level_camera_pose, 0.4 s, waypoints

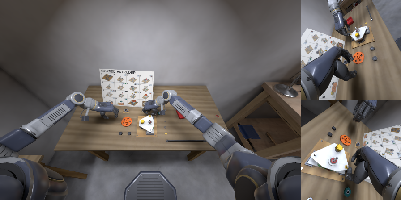R -3 659 415, 0 100 0, -99 0 17, 11, tips 17 28 106, 17 66 108, 7 44 74, -10 40 66, -22 39 60. L -257 607 362, 0 100 0, -93 0 -36, 37, tips 15 -21 124, 24 -72 125, 7 -73 126, -10 -40 65, -22 -39 59. Base. Head 0 50. Camera 733, 0 77 64, 100 0 0
R499665354500600500401500517011t500500500i500500500m500500500r500500500l500500500 L436652341500600500407500464037t500500500i500500500m500500500r500500500l500500500 B500500500 E500500

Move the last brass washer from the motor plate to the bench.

R499666354500600500401500517011t500499500i501500500m500500499 L435651341500600500407500464037i500501500r500499499
